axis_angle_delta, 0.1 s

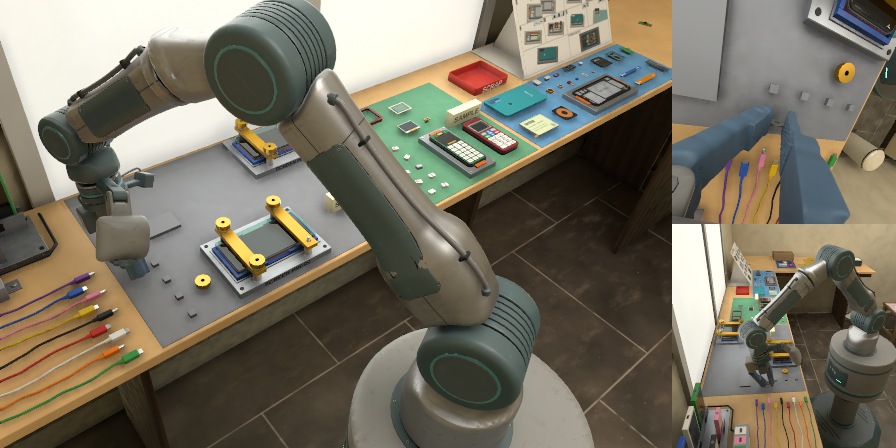R 575 29 29, -26 4 -96, -88 41 26, 16. Base. Camera 22 474 760, 30 -67 -68, -88 -47 6

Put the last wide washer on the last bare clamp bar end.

position: -3.0 -1.3 0.1; rotation: -0.85 0.52 0.00 4.1; gripper: 1.4
base: 0.0 0.0 0.0
